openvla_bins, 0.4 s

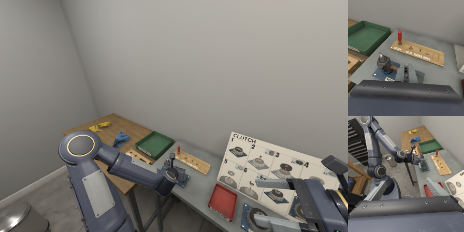R 225 215 300, -73 29 61, 58 -22 79, 110. L 19 295 667, 23 15 96, 96 14 -25, 9. Base. Camera 1555, 0 -89 -46

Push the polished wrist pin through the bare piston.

128 128 128 128 128 128 255 128 128 128 128 128 128 32 128 128 128
